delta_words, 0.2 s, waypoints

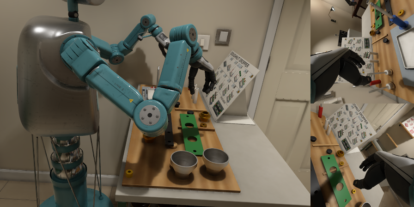R 182 308 835, 0 100 -1, 89 1 45, 42, tips 15 18 124, 21 75 125, 4 75 125. L 100 307 1316, 35 88 32, -67 -1 74, 42, tips 15 -18 125, 22 -75 126, 4 -75 126. Base. Camera 532, 3 41 91, 100 -7 0

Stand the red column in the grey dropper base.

R right 0 open 1t500500500i500500500m500500500 L right 33 up 9 away 22 tipaway 1 ccw 9 close 1t500500500i500500500m500500500
